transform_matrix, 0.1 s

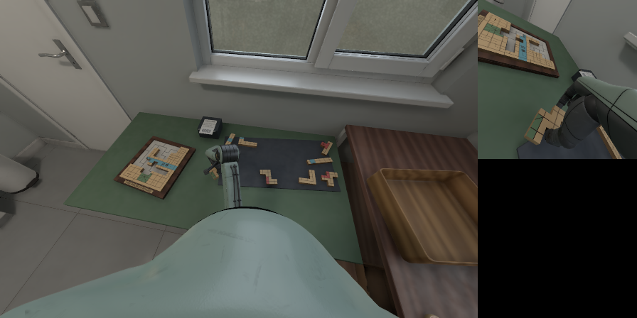R 531 189 73, 0 -1 -100, 75 66 -1, 33, tips 20 21 149, 20 90 150, 8 54 76, -13 52 67. Base. Camera 102 9 781, 57 7 -82, 13 -99 0
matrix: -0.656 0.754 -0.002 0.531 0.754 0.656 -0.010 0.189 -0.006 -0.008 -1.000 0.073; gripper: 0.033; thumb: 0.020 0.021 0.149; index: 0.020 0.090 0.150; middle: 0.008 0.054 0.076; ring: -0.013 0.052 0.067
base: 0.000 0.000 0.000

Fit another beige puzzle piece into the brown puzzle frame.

matrix: -0.726 0.688 0.006 0.529 0.688 0.726 0.000 0.248 -0.004 0.004 -1.000 0.072; gripper: 0.017; thumb: 0.021 0.043 0.145; index: 0.023 0.069 0.146; middle: 0.008 0.053 0.077
